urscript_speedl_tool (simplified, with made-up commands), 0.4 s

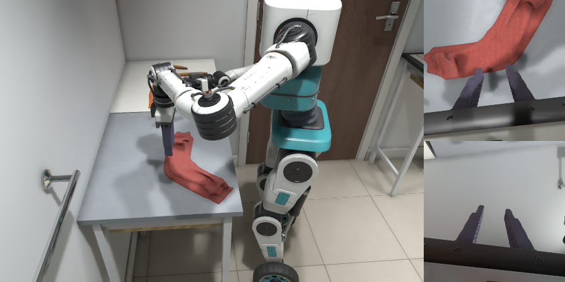R -189 627 1146, -87 -7 -48, 48 -29 -83, 44. L -137 684 871, 0 100 0, -3 0 -100, 48. Base. Camera 1564, 0 60 80, 100 0 0

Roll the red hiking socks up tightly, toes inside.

right: speedl(in_tool([0.000, 0.000, 0.000, 0.00, 0.00, 0.00]), a=5)
right: rq_move(167)
left: speedl(in_tool([0.022, -0.142, 0.052, 0.00, 0.00, 0.02]), a=5)
left: rq_move(159)
set_base([0.000, 0.000, 0.000])
